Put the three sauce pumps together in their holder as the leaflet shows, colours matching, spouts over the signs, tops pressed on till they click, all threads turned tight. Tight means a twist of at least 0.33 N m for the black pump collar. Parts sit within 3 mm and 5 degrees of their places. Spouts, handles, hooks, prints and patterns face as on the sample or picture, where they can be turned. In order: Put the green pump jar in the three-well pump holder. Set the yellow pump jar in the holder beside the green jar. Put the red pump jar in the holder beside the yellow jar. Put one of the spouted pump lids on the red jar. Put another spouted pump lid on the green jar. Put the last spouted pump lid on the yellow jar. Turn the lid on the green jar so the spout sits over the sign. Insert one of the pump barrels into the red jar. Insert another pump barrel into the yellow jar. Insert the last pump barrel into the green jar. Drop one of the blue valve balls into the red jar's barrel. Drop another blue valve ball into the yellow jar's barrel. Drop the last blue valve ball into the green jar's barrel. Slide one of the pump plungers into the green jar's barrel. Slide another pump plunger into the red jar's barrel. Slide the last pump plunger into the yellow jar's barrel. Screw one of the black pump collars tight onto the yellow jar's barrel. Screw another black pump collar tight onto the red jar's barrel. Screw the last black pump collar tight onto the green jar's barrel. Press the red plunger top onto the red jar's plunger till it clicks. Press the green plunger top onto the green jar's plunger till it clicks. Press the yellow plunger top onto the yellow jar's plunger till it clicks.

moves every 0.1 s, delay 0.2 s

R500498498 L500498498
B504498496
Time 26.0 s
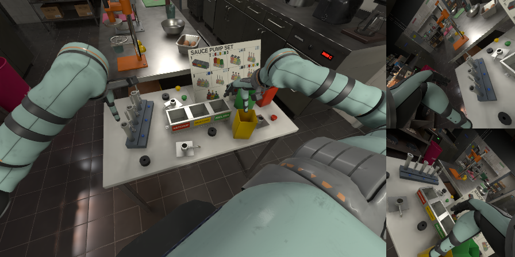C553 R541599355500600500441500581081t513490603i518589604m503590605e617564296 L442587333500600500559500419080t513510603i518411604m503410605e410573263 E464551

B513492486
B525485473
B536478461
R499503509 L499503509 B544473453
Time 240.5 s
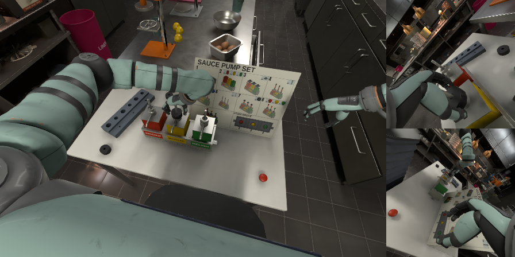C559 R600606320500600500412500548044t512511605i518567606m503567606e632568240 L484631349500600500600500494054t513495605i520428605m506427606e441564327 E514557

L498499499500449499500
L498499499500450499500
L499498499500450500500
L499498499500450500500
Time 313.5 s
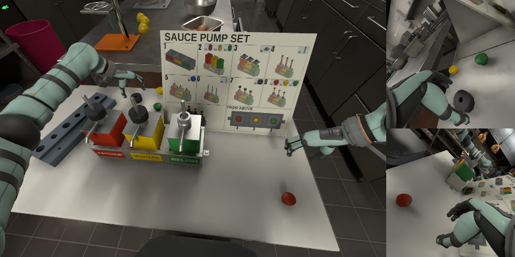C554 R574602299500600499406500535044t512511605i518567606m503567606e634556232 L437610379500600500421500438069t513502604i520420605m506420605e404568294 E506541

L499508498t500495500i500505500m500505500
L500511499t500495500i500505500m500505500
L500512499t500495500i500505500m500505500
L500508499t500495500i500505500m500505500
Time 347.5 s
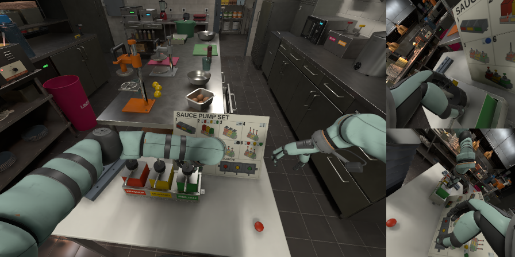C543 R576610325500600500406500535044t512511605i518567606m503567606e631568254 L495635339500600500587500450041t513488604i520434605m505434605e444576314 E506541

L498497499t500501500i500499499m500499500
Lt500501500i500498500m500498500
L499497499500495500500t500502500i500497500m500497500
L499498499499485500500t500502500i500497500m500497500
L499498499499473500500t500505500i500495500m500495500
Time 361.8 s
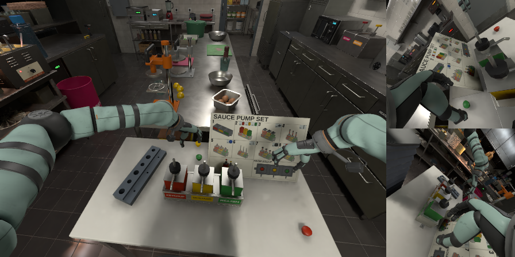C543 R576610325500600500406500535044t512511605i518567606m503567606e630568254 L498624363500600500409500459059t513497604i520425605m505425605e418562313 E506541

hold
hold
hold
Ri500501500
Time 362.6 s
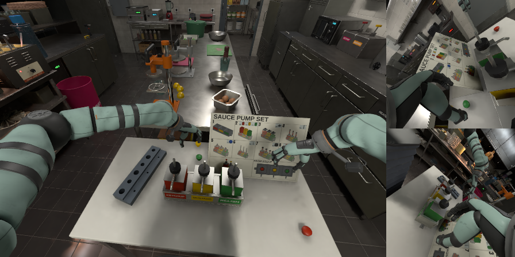C543 R576610325500600500406500535045t512510605i518568606m503568606e631568254 L498624363500600500409500459059t513497604i520425605m505425605e418562313 E506541

hold
hold
hold
Rm500501500
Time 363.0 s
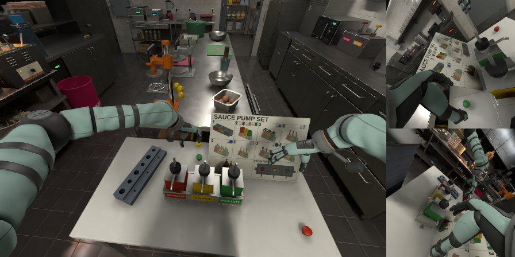C543 R576610325500600500406500535081t513492604i520588605m505587606e631568254 L498624363500600500409500459059t513497604i520425605m505425605e419562313 E506541

R499500498t500509501i500496501m500495500 L498498500
R502503496i500490501m500489500 L496495502
R506508493t500508501i500487501m500488500 L492491506
R510515489t500506500m500495500 L487486512
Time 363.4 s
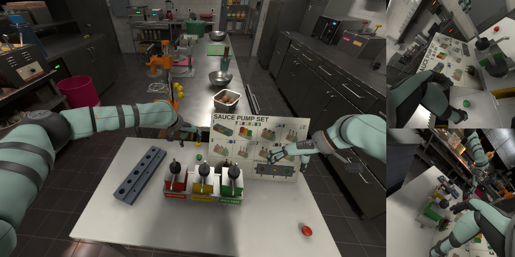C543 R577611325500600500406500535080t513494604i520586605m505587605e631568254 L498624363500600500409500459059t513497604i520425605m505425605e419562313 E506541

R515523485t500506500i500497499m500495500 L484482517
R520530482t500502500i500501500m500499500 L480479520
R524535479t500506501i500498500m500495500 L479478521
R525537477t500502500i500499500m500499500 L482480518
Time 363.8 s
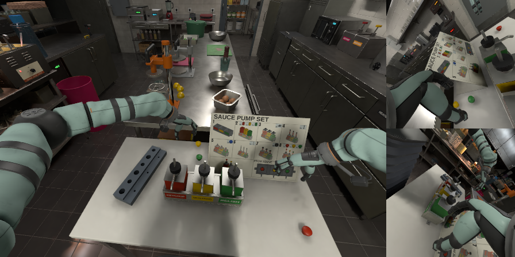C543 R582619320500600500406500535062t513502604i520575605m505577605e633570248 L492618370500600500409500459059t513497604i520425605m505425605e418560313 E506541

R525537477t500507500i499496500m500497500 L486484514
R525537478t500511500i499495500m500496500 L489489510
R524538478t500498500i500501500m500500501 L493492507
R524538478i500502500m500501500 L496494504
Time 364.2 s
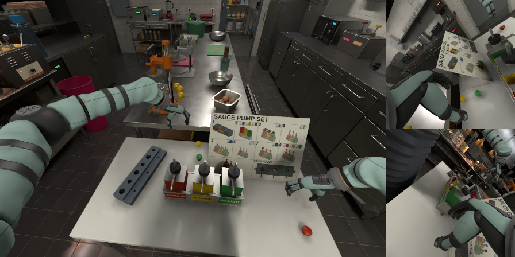C543 R594637310500600500406499535054t513507605i520574605m505574605e634574237 L485610378500600500409500459059t513497604i520425605m505425605e417558313 E506541

R522538479 L497497501
R520536482
R517532485
R512527488
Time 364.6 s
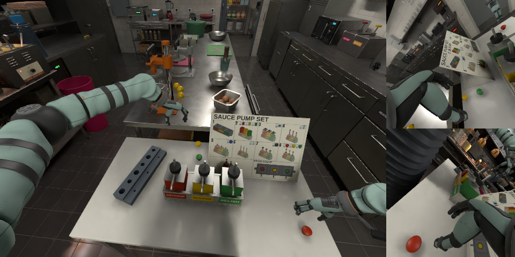C543 R604654301499600500406499535057t513505605i520574605m505574605e633581230 L483609380500600500409500459059t513497604i520425605m505425605e418558314 E506541

R507522491
R504515495
R502509497
R500505498
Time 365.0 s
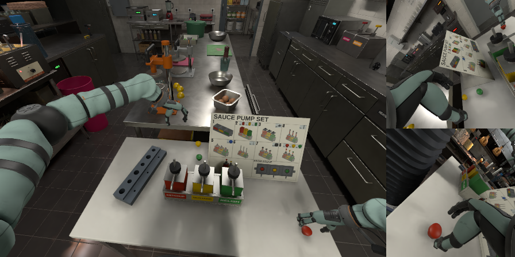C543 R610667297499600500406499535058t513504605i520574605m505574605e630588227 L483609380500600500409500459059t513497604i520425605m505425605e418558314 E506541

R499502499
hold
hold
hold
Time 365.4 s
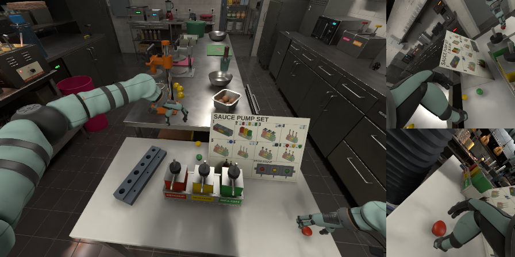C543 R610669296500600500406500535058t513504605i520574605m505574605e629590227 L483609380500600500409500459059t513497604i520425605m505425605e418558314 E506541

hold
hold
R498498500
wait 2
Rt500501500i500499500m500498500
R498500499t500504500i500496500m500495500
R498504499
R499508500t500504500i500496500m500495500
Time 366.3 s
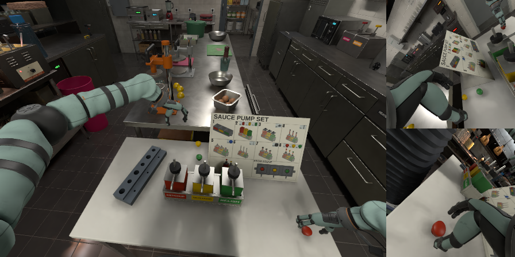C543 R610669297500600500406500535058t513504605i520574605m505574605e629590228 L483609380500600500409500459059t513497604i520425605m505425605e418558314 E506541

R499510500t500504500i500496500m500495500
R499511499t500504500i500495500m500495500
R499508499t500504500i500495500m500495500
R499503499t500504500i500495500m500495500
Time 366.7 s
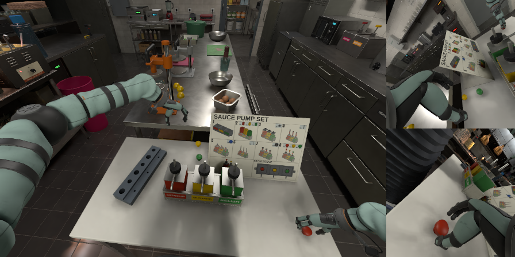C543 R610673297500600500406500535048t513508605i520570605m505568605e627593229 L483609380500600500409500459059t513497604i520425605m505425605e418558314 E506541

R499500498t500504500i500495500m500495500
Rt500504500i500495500m500495500
Rt500504500i500495500m500495500
Rt500505500i500494500m500495500
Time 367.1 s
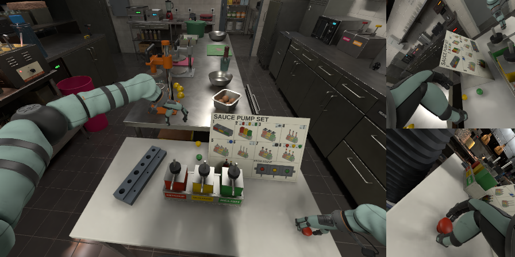C543 R610676297500600500406500535037t513513605i520563606m505562605e626595229 L483609380500600500409500459059t513497604i520425605m505425605e418558314 E506541

Rt500505500i500494500m500495500
Rt500500499i500494500m500500499
Rt500505499i500498499m500498499
Rt501512497i500496498m500496498
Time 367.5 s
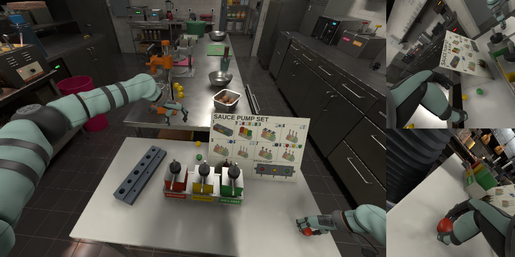C543 R610676297500600500406500535029t513516605i520558606m505557606e626595229 L483609380500600500409500459059t513497604i520425605m505425605e418558314 E506541

Rt501519496i499494498m500493498
R499497500i499492498m500492498
R499493500
R499487499m499491497
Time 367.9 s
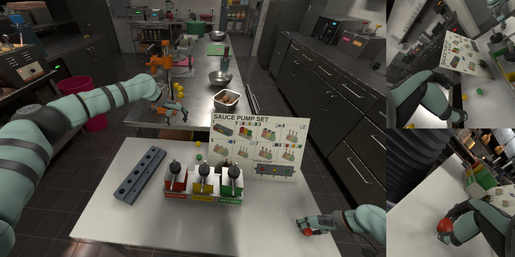C543 R610676297500600500406500535027t513517604i520557605m505557605e626595229 L483609380500600500409500459059t513497604i520425605m505425605e418558314 E506541

R497477499
R494468501
R488459504500498500500
R480455506500497501500
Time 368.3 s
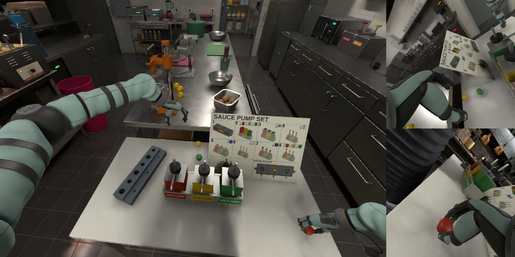C543 R609670297500600500406500535026t513518604i520557605m505556605e628591228 L483609380500600500409500459059t513497604i520425605m505425605e418558314 E506541

R471457509500496501500
R464460512500495500500
R460465513500494500500
R457470514500494501500
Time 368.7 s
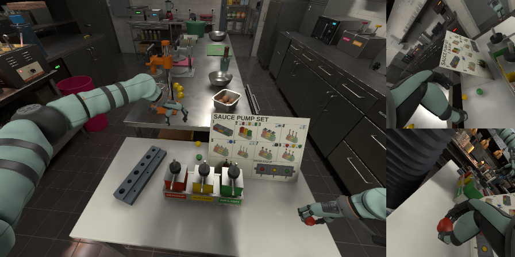C543 R601652300500600500405500531026t513518604i520557605m505556605e633581229 L483609380500600500409500459059t513497604i520425605m505425605e418558314 E506541

R454475514500493501500
R452478515500493501500
R452480516500494501500
R451481516500494501500
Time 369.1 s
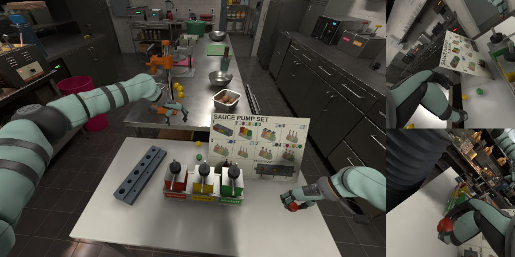C543 R583639306500600500402500522026t513518604i520557605m505556605e632579238 L483609380500600500409500459059t513497604i520425605m505425605e418558314 E506541

R451482516500494500500
R451483515501494500500
R451483515501494501500
R452483516500494501500
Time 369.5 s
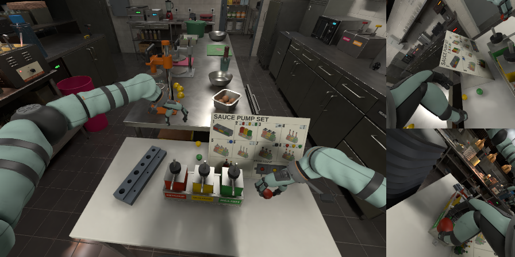C543 R561631314500600500401500513026t513518604i520557605m505556605e627583255 L483609379500600500409500459059t513497604i520425605m505425605e418558313 E506541

R451482516500494500500
R451482515500494500500
R451482515501494501500
R452483516501494501500
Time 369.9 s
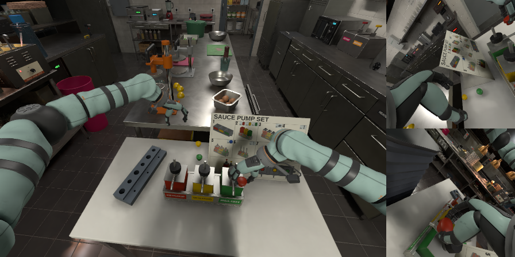C543 R540624321500600500400500503026t513518604i520557605m505556605e615585273 L483609379500600500409500459059t513497604i520425605m505425605e418558313 E506541

R452483515501494500500
R452483515501494500500 L500498498
R452484516501494501500t503516496i498491497m500494497
R452485516500495501500
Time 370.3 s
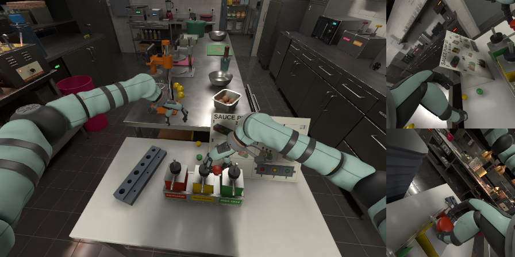C543 R518617328500600500400500493025t512518604i520557605m505555605e599582289 L484609379500600500409500459059t513497604i520425605m505425605e418558313 E506541

R454488515500496501500
R458491513501498501500
R465495511501499501500
R473500509
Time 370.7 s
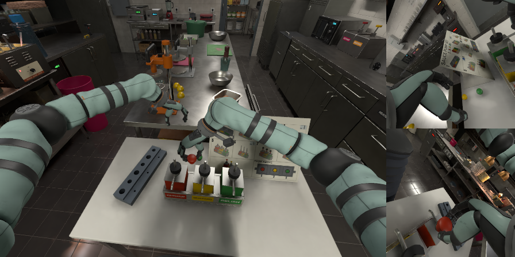C543 R497612335500600499401500485025t514518604i519557605m505554604e578577300 L484609379500600500409500459059t513497604i520425605m505425605e418558313 E506541

R483504505
R492507502501500501500t500516496i499491498
R498506501
R501503500
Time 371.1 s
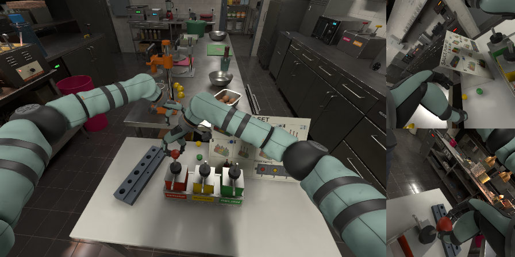C543 R484612340500600499401500484025t514518604i519557605m505554604e565575302 L484609379500600500409500459059t513497604i520425605m505425605e419558313 E506541

hold
hold
hold
hold
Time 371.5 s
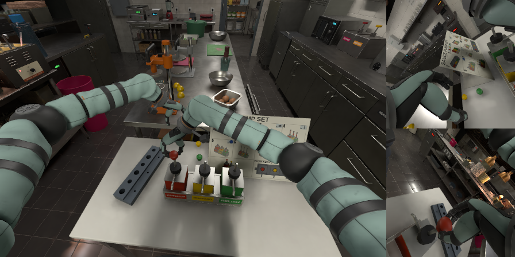C543 R483614340500600500401500484025t513518604i520557605m505555604e563576302 L484609379500600500409500459059t513497604i520425605m505425605e418558313 E506541

hold
R503499498
hold
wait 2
R501500500499500500500
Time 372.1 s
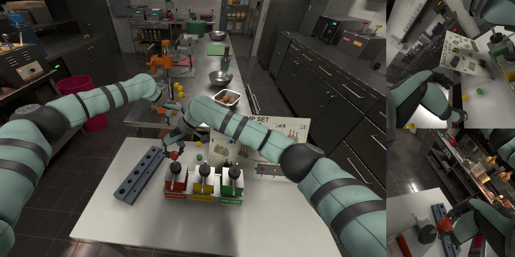C543 R483614340499600500401499484025t513518604i520557605m505555604e564577302 L484609379500600500409500459059t513497604i520425605m505425605e418558313 E506541

R500502501
R500504501498500500500
R500505500
R500505499
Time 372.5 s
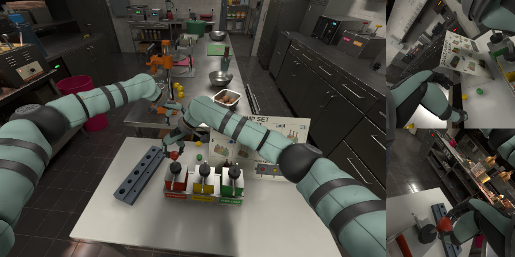C543 R483615341500600498401499484025t513518604i520557605m505555604e563577302 L484609379500600500409500459059t513497604i520425605m505425605e418558313 E506541

R501505499
R502503499
R501501499
R501500498
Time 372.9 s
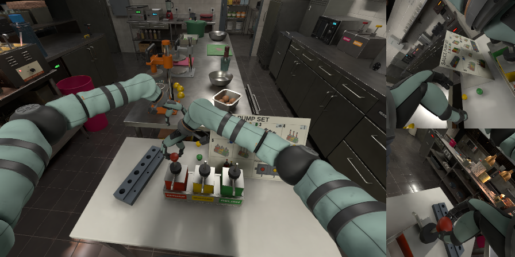C543 R483618341500600497401499484025t513518604i520557605m505555604e561578302 L484609379500600500409500459059t513497604i520425605m505425605e418558313 E506541

R501499498
hold
hold
R501501499t501524493i498486496m500490497
R502503499t502530489i498483494m500487495
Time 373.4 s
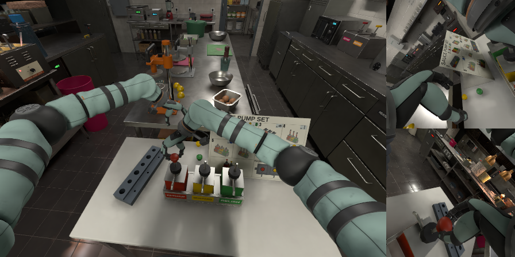C543 R483619341500600497401499484025t513518604i520557605m505555604e561578301 L484609379500600500409500459059t513497604i520425605m505425605e418558313 E506541

R502505499t502531489
R502508499i498482494m500487494
R502510499 L501499499500500501500
R502512499t504532488i498484495 L501499500
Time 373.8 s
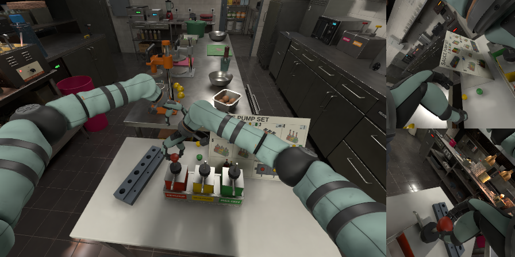C543 R483620342499600498401499484024t512519604i519557605m505554604e561579302 L484609379500600500409500459059t513497604i520425605m505425605e418558314 E506541

R502513500
R502513500
hold
hold
